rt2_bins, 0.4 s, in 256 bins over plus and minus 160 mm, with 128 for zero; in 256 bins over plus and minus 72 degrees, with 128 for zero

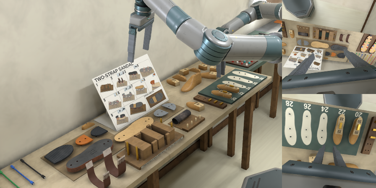R 486 -284 68, -1 0 -100, 31 95 0, 33. L 623 500 490, 20 0 -98, 0 100 0, 128. Base. Camera -21 1701 1001, 42 -78 -46, -89 -44 -8

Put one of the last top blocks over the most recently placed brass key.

0 208 64 127 128 128 130 180 128 128 128 128 128 128 0 128 128 128
